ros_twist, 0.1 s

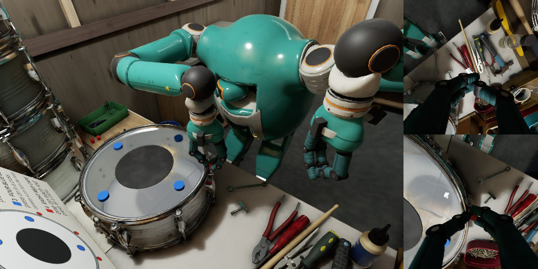R 411 101 932, -2 3 -100, -45 89 4, 1, tips 0 -8 145, 12 7 146, -12 12 146. L 370 349 1029, 1 1 -100, 61 80 1, 0, tips 0 -1 139, 12 7 141, -12 0 145. Base. Camera 718 385 1378, -55 -54 -64, -65 75 -7

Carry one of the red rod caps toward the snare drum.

right_twist: {linear: {x: 0.002, y: -0.008, z: -0.009}, angular: {x: 0.00, y: 0.00, z: 0.00}}
right_gripper: {position: 0.000}
right_thumb: {thumb_x: 0.000, thumb_y: 0.000, thumb_z: 0.000}
right_index: {index_x: 0.000, index_y: 0.000, index_z: 0.000}
right_middle: {middle_x: 0.000, middle_y: 0.000, middle_z: 0.000}
left_twist: {linear: {x: 0.000, y: 0.000, z: 0.000}, angular: {x: 0.00, y: 0.00, z: 0.00}}
left_gripper: {position: 0.000}
left_thumb: {thumb_x: 0.000, thumb_y: 0.000, thumb_z: 0.000}
left_index: {index_x: 0.000, index_y: 0.000, index_z: 0.000}
left_middle: {middle_x: 0.000, middle_y: 0.000, middle_z: 0.000}
cmd_vel: {linear: {x: 0.000, y: 0.000}, angular: {z: 0.00}}
